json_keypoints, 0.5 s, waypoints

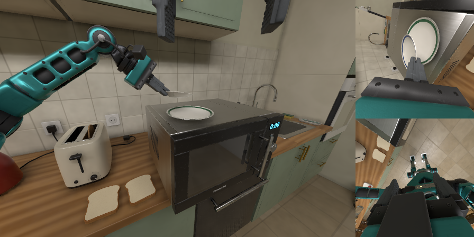R 279 50 489, 0 0 -100, 0 -100 0, 94. L 509 222 384, 55 -55 -63, -54 35 -77, 2. Camera 127 32 437, 88 32 -34, 34 -94 0
{"right": {"points": [279.0, 49.7, 608.7, 279.2, 106.7, 488.7, 279.1, -7.3, 488.7]}, "left": {"points": [442.9, 288.3, 459.6, 502.7, 226.3, 375.4, 514.4, 218.6, 392.2]}}

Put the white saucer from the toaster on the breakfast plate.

{"right": {"points": [279.2, 49.6, 608.7, 279.4, 106.7, 488.8, 279.2, -7.3, 488.7]}, "left": {"points": [458.6, 257.7, 428.3, 519.9, 192.7, 347.5, 527.2, 182.3, 364.1]}}
